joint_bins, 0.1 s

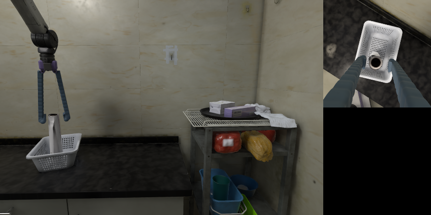R joints 42 35 96 5 42 -26, 620 -492 273, 13 -4 -99, -33 -94 -1, 84. Torso joints 208. Camera -461 -223 489, 69 -71 -17, -72 -69 -1

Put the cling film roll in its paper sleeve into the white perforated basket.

127 128 129 124 127 150 113 128
